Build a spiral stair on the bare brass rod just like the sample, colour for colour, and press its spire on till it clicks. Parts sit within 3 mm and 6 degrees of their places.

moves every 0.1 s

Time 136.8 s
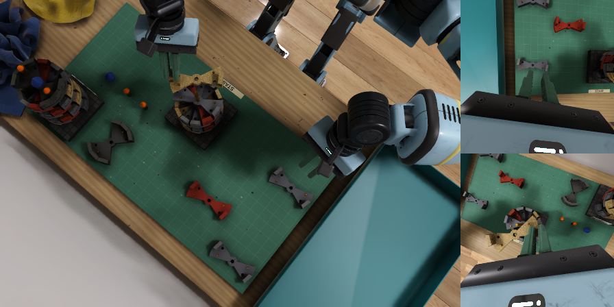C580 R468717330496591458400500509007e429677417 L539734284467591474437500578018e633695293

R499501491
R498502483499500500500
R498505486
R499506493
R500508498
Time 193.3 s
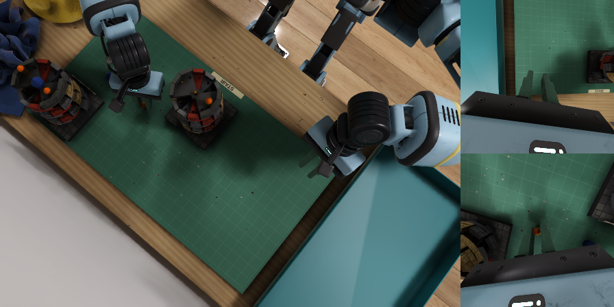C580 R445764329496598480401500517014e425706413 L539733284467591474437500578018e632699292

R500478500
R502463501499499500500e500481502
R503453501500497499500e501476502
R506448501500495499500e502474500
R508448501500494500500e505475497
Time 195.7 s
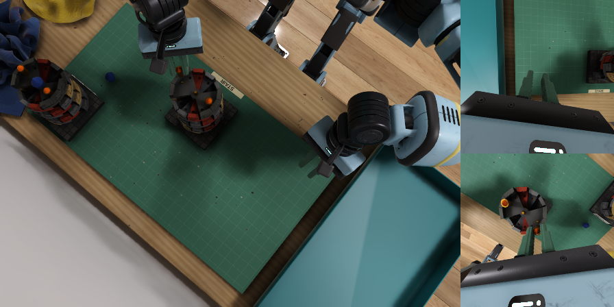C580 R472717332503598480400501490014e432682407 L539733284467591473437500578018e632699292

R502509492
R501511497
R500512500
R499510501
R499506501
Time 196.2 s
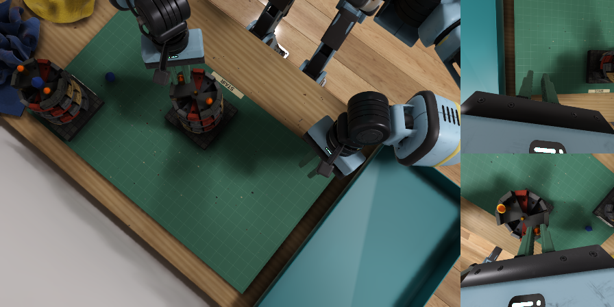C580 R473722330503598480400501490014e433685405 L539733284467591473437500578018e632699292

R500503500
hold
hold
hold
R500500500500500500515
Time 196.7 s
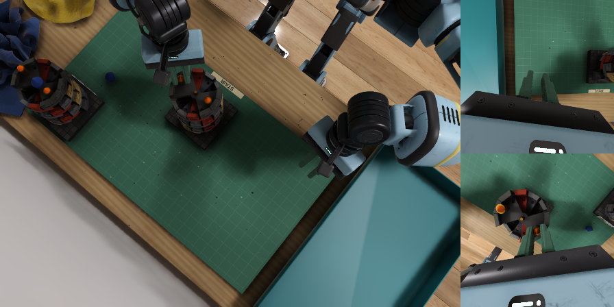C580 R473723330503598480400501490014e432685405 L539733284467591473437500578018e632699292

hold
hold
hold
hold
hold
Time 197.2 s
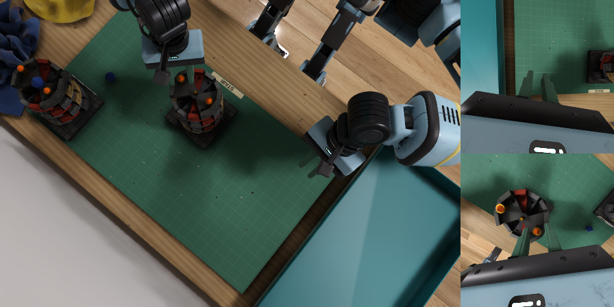C580 R473723330503598480400501490029e432685405 L539733284467591474437500578018e632699292

hold
hold
R500492500
R498482501e504488500
R488476506499501500500
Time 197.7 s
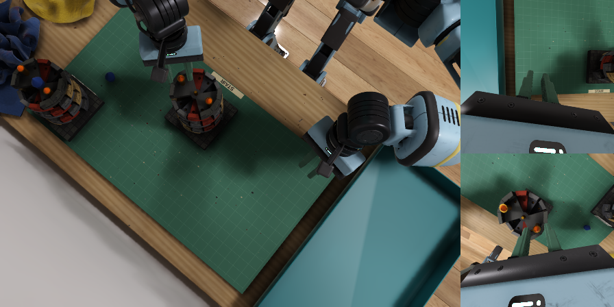C580 R472718330503598480400501490029e433683406 L539733284467591474437500578018e632699292

R476476512498503500503
R466488517497504500500
R461504518497505500500e482507532
R463522517497505500500
R468532515497505501500
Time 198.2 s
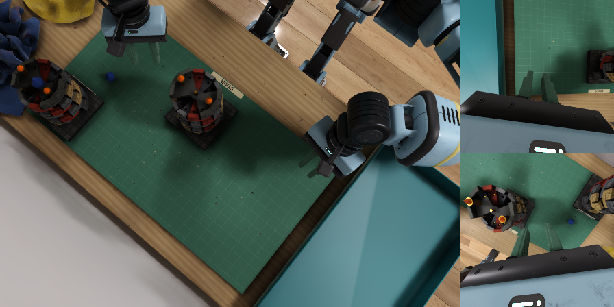C580 R453719339501597474400501499032e425685420 L539733284467591474437500578018e632699292

R471536514497505501500
R471537513497505500503
R471537514497505500500e489519531
R470537514496505500500
R470536514496505501500
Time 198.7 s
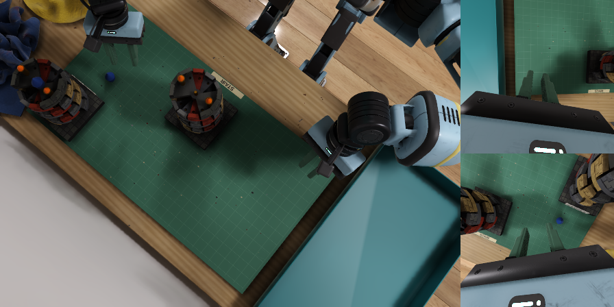C580 R438739347498595468400501508035e419696436 L539733284467591474437500578018e632698293

R471538514497505501503
R472537513497505501500
R473534513497504500500
R478526510498503500500
R485518507498503501500
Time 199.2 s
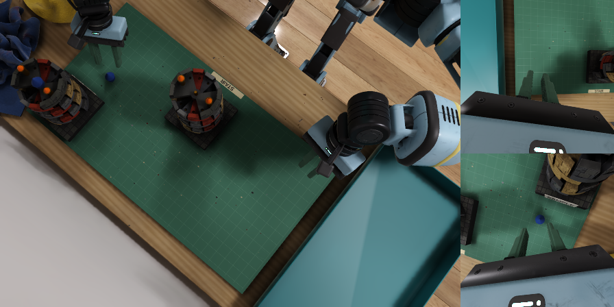C580 R424756353494593464401500516038e417706449 L539733284467591474437500578018e632699292

R493510503
R498503501
hold
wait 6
R499506497
R499512493
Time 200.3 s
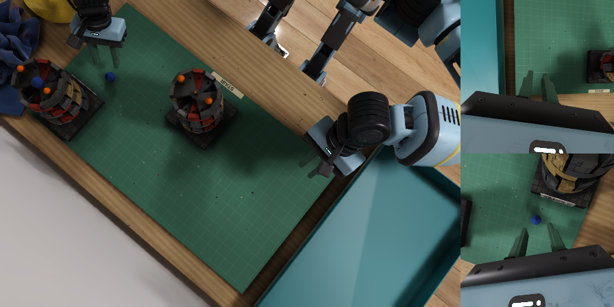C580 R423758353493593463401500517038e417708450 L539733284467591473437500578018e632698292

R499517490e500503490
R499518489
R499515491
R500513494
R499507496
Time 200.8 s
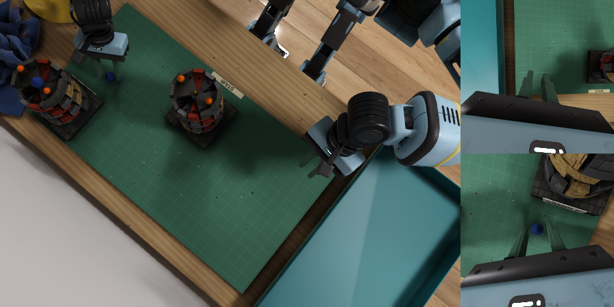C580 R423767348494593463401500516038e417710445 L539733284467591473437500578018e632698292

hold
hold
R501500501500500500462
hold
R500500500
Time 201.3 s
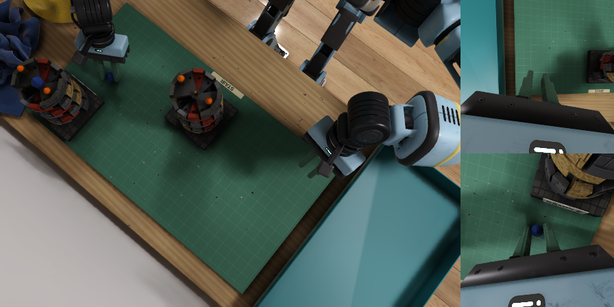C580 R423768348494593463401500517023e417711445 L539733284467591474437500578018e632698292

hold
hold
hold
R500491500
R501480499
R505467496500498500500
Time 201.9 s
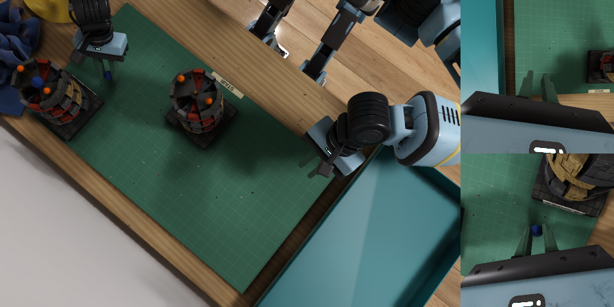C580 R423765348494593463401500517022e417709445 L539733284467591474437500578018e632698292

R511460493500497500500
R518457487500495500500e502479483
R524460482501493500500
R527461480500492500500
R528462480500492500500
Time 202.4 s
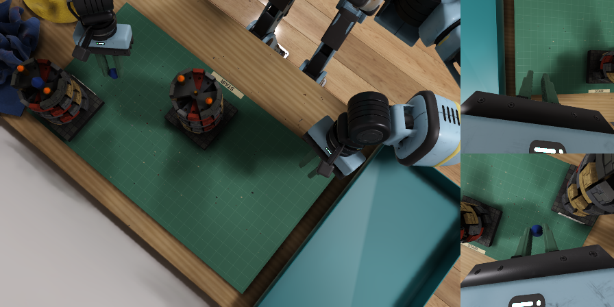C580 R433742340497593463400500506022e418700436 L539733284467591473437500578018e632698293

R527462480500492500500
R527461480500492500500
R527461480500492500500e511478474
R528462480500492500500
R530464481500492500500
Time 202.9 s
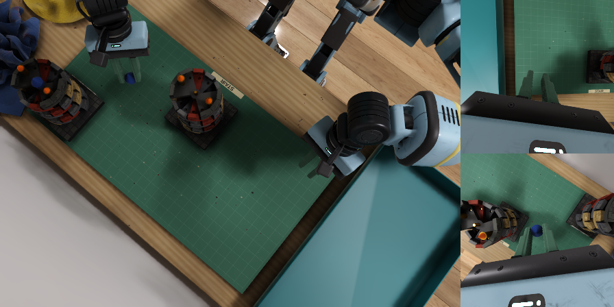C580 R447721329503593463400500491022e424689421 L539733284467591473437500578018e632698292

R534468483500491500500
R540479487500490500500
R546491492500489500500e513490481
R546507499500489500500
R541517505500490500500
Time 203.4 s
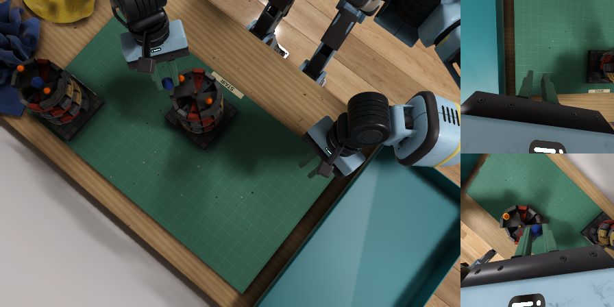C580 R470713324509593465404499472022e431684409 L539733284467591474437500578018e632699292

R530519506500493499500
R520516506500496499500
R510509504
R503503501500499500500
hold
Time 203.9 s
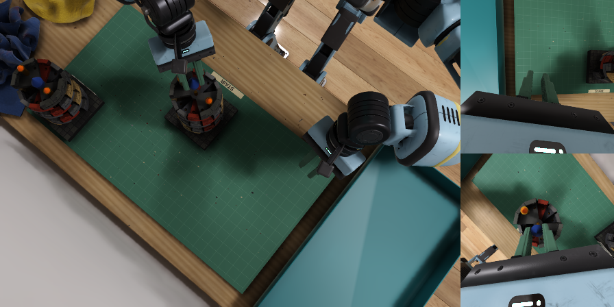C580 R479719326513593465406500465022e431687407 L539733284467591473437500578018e632699292

hold
hold
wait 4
R501502495
R503505491
R503507493
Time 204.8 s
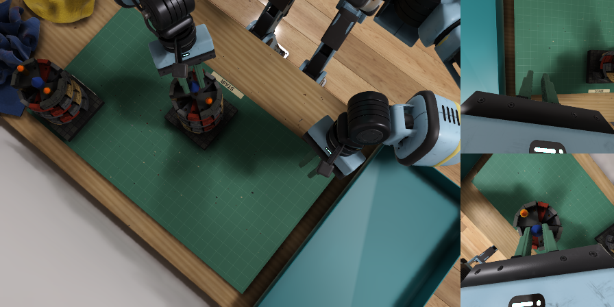C580 R480720324513593465406500465022e432687406 L539733284467591473437500578018e632699292

R501507497
R500508500
R500509501
R500506500
hold
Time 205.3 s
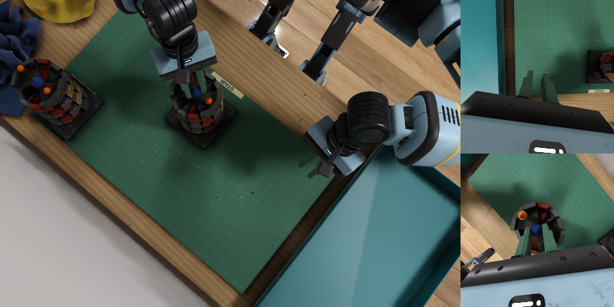C580 R480724324513593465406500465022e431689405 L539733284467591474437500578018e632699292

hold
hold
R500503500
R500505500
R500508500e499502501
R500510500e498503502
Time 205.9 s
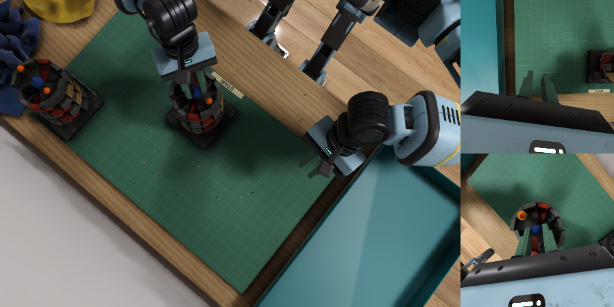C580 R480725323513593465406500465022e431690405 L539733284467591473437500578018e632699292

R500510500e499504500
R500510500e499504500
Re500503499
hold
R500509500
R500504500
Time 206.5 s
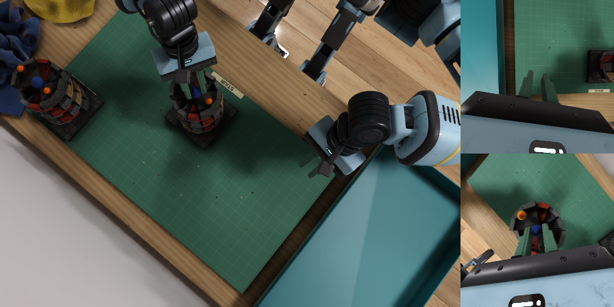C580 R480725323513592464406499465022e431690406 L539733284467591473437500578018e632699292

R500499500
R500498500
R500497500
hold
hold
R500500500
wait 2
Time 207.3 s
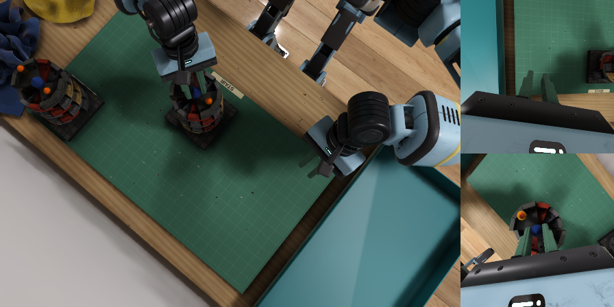C580 R480725323513593465406500465022e431689405 L539733284467591473437500578018e632699292

hold
R500500500500500500517
hold
hold
hold
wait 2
